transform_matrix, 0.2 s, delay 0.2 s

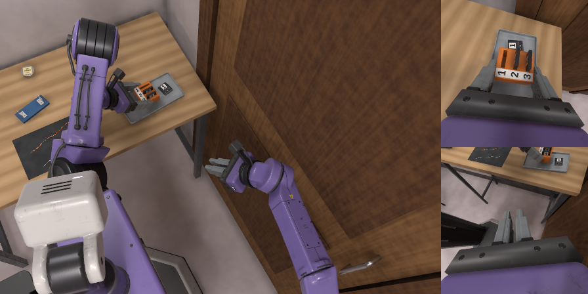R 380 179 1003, -38 64 -67, 87 50 -1, 12. L 336 552 846, 79 7 -61, 9 -100 0, 68. Camera 139 -111 2002, 26 30 -92, 86 -50 8
right matrix: -0.332 0.865 -0.376 0.380 0.582 0.501 0.640 0.179 0.742 -0.007 -0.670 1.003; gripper: 0.012
left matrix: 0.605 0.088 0.791 0.336 0.052 -0.996 0.071 0.552 0.794 -0.002 -0.608 0.846; gripper: 0.068

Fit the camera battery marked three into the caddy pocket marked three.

left matrix: 0.606 0.088 0.791 0.335 0.052 -0.996 0.071 0.552 0.794 -0.002 -0.608 0.827; gripper: 0.058
